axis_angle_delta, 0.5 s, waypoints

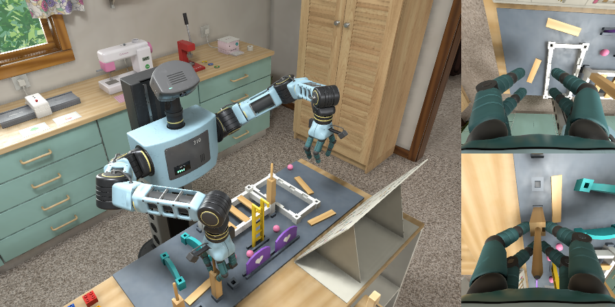R 565 -227 120, 0 0 -100, -100 0 0, 18, tips 19 -18 131, 19 17 131, -19 8 131, -19 -5 132. L 485 296 201, 0 0 -100, 3 -100 0, 39, tips 19 28 131, 19 -27 131, -19 -27 131, -19 27 131. Base. Camera 1069 -591 923, -63 53 -57, 66 75 -4

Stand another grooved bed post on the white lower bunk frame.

right position: 0.0 0.0 2.1; gripper: 0.0; thumb: 0.0 2.1 -1.0; index: 0.0 -3.2 -1.7; middle: 0.0 -2.9 -1.9; ring: 0.0 3.1 -2.1
left position: 0.0 0.0 0.0; thumb: 0.0 0.0 -0.1; index: 0.0 -0.1 0.0; middle: 0.0 -0.1 0.0; ring: 0.0 0.0 0.0
base: 0.0 0.0 0.0
